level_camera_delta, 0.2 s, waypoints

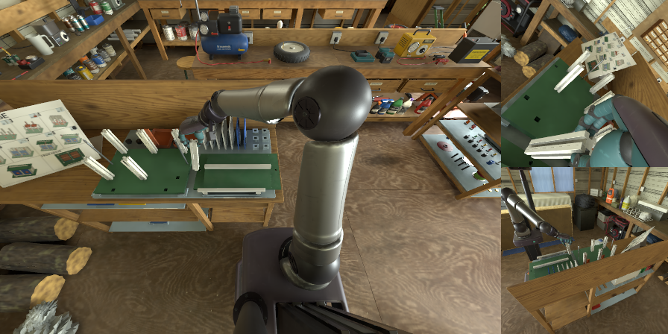R -227 499 447, -16 98 9, -99 -17 0, 20, tips 15 29 124, 24 64 125, 6 64 125, -10 43 56, -22 42 51. Base. Head 0 56. Camera 724, 0 83 56, 100 0 0

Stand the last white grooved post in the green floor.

R437512493498500504485t501518495i499493498m499489496r500499500l500500500 B500500500
